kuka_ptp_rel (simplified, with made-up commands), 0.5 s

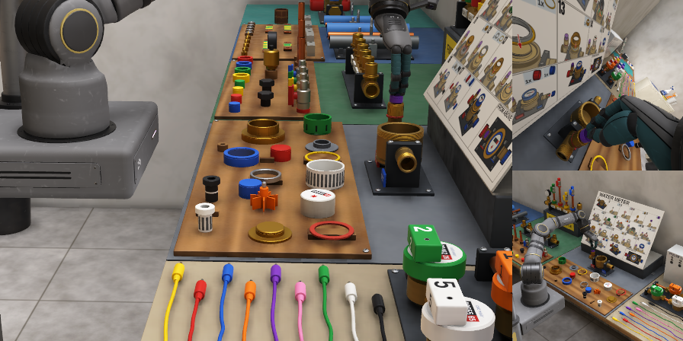R joints -47 66 -65 56 19 84 91, 573 63 950, 0 0 -100, -1 -100 0, 0, tips 13 36 104, 20 42 105, 5 42 105. Torso joints 531. Base. Camera 389 -1261 1264, -3 95 -32, 100 3 0

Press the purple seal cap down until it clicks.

PTP_REL {A1 0.00, A2 0.39, A3 0.31, A4 0.32, A5 0.10, A6 -0.59, A7 0.25}
SET_thumb({thumb_x 1.9, thumb_y 12.8, thumb_z -6.5})
SET_index({index_x -1.9, index_y -6.5, index_z -2.9})
SET_middle({middle_x -1.3, middle_y -5.6, middle_z -3.8})
